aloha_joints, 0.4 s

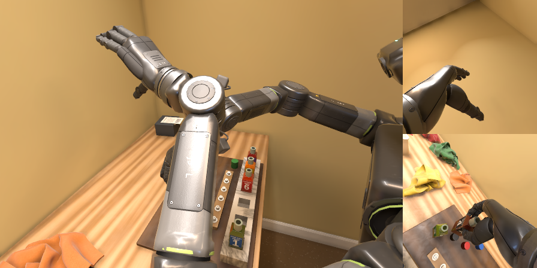R joints 115 -11 -86 69 79 -67 41, 502 242 188, 1 1 -100, 72 69 1, 30, tips 15 25 124, 24 71 125, 6 71 125, -10 41 58, -21 41 52. L joints 104 58 -54 113 20 -57 60, 604 276 487, 94 0 -34, -34 0 -94, 96, tips 15 12 123, 21 -106 124, 4 -106 125, -13 -107 122, -28 -104 102. Torso joints 172. Camera 199 527 574, 55 -68 -49, -78 -62 -2
[1.806, 1.019, -0.951, 1.973, 0.345, -0.989, 1.049, 1.00, 0.015, 0.012, 0.123, 0.021, -0.106, 0.124, 0.004, -0.106, 0.125, -0.013, -0.107, 0.122, -0.028, -0.104, 0.102, 2.013, -0.195, -1.497, 1.199, 1.387, -1.166, 0.721, 0.32, 0.015, 0.025, 0.124, 0.024, 0.071, 0.125, 0.006, 0.071, 0.125, -0.010, 0.041, 0.058, -0.021, 0.041, 0.052, 0.172]

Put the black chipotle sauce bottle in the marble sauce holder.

[1.804, 1.021, -0.951, 1.972, 0.345, -0.986, 1.050, 1.00, 0.015, 0.012, 0.123, 0.021, -0.106, 0.124, 0.004, -0.106, 0.125, -0.013, -0.107, 0.122, -0.028, -0.104, 0.102, 2.082, 0.068, -1.545, 1.787, 1.282, -1.332, 1.293, 0.16, 0.017, 0.048, 0.116, 0.023, 0.059, 0.122, 0.006, 0.060, 0.121, -0.011, 0.042, 0.056, -0.021, 0.042, 0.051, 0.172]
